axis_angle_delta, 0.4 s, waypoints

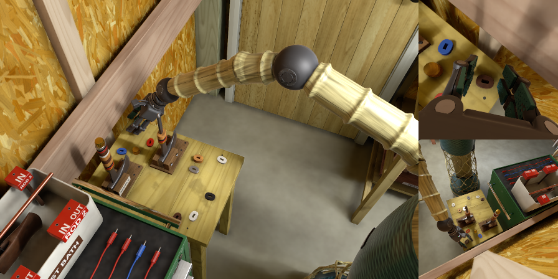R 1066 34 44, 46 42 -78, 68 -74 0, 50. Camera 285 525 1215, 36 -43 -82, -76 -65 0

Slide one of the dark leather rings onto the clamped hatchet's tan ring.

position: -0.1 0.0 -1.2; rotation: 0.19 -0.96 -0.23 0.1
